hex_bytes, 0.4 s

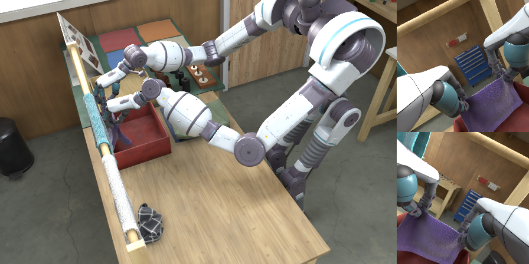R -462 1013 1218, -29 92 -25, -82 -37 -43, 1, tips 18 43 153, 29 64 155, 6 64 154. L -401 1015 1088, -38 92 -3, 89 37 28, 1, tips 22 -45 154, 27 -67 156, 6 -66 153. Base. Camera 1221, -3 71 71, 100 4 0

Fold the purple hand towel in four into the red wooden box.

87771E5097F37ED7FAFFF80080080080080080080080080086F8CF51A7F080A800FFF800800800800800800800800800800800800
